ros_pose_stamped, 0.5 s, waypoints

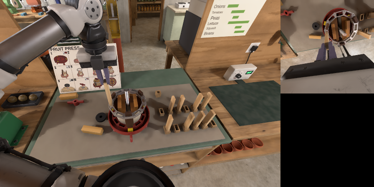R 605 73 1186, -1 0 -100, 0 -100 0, 11. Base. Camera 250 -11 1469, 69 -10 -72, -14 -99 0
pose: {position: {x: 0.6051, y: 0.0727, z: 1.1859}, orientation: {x: 1.000, y: 0.002, z: -0.005, w: 0.000}}
gripper: {position: 0.0109}
base: {forward: 0.0000, left: 0.0000, turn_left: 0.000}

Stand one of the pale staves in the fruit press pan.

pose: {position: {x: 0.6051, y: 0.0746, z: 1.1047}, orientation: {x: 1.000, y: 0.002, z: 0.001, w: 0.001}}
gripper: {position: 0.0000}
base: {forward: -0.0002, left: 0.0001, turn_left: 0.000}
